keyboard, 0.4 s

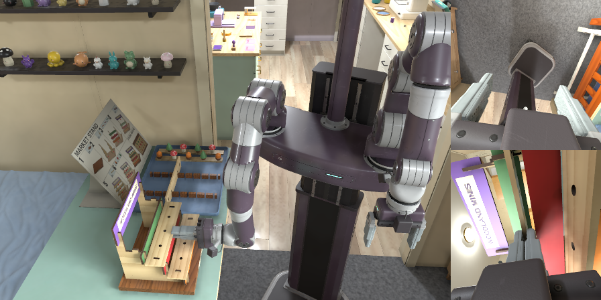R -193 928 838, -100 0 9, 0 100 0, 6. L 378 742 625, 0 100 0, -100 0 9, 94. Base. Camera 1054, -2 59 81, 100 4 0

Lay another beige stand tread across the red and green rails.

R> d1 f6 l1 x6
